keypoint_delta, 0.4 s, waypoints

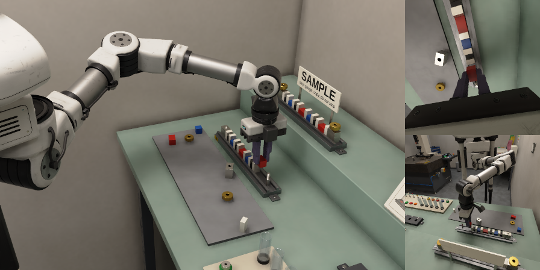R 165 675 996, 1 100 0, 93 -1 38, 19. Base. Camera 751, 1 52 85, 100 -1 0

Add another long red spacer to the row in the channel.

R501531499508500504493500498 B500500500
